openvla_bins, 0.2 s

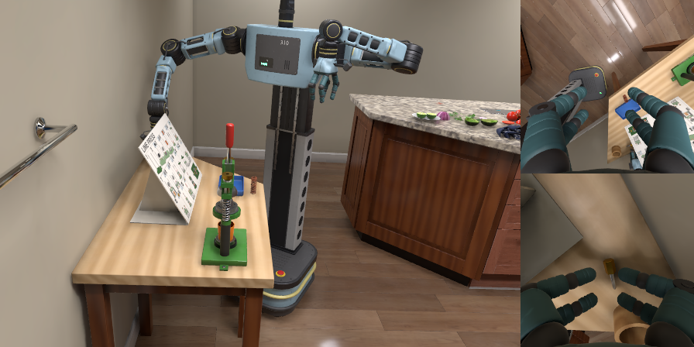R -440 -68 1765, -6 92 39, -83 -26 49, 24, tips 19 -20 109, 19 20 109, -19 20 109, -19 -20 109. L 219 -269 1421, -6 92 39, -62 28 -74, 54, tips 18 35 131, 19 -35 131, -19 -36 131, -19 35 131. Base. Camera 1455, 6 -92 -39

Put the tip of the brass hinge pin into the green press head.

125 138 133 130 113 121 53 128 128 128 128 128 128 128 128 128 128 128 128 128 128 128 128 128 128 123 128 128 128 128 128 128 128 128 128 128 128 128 128 128 128
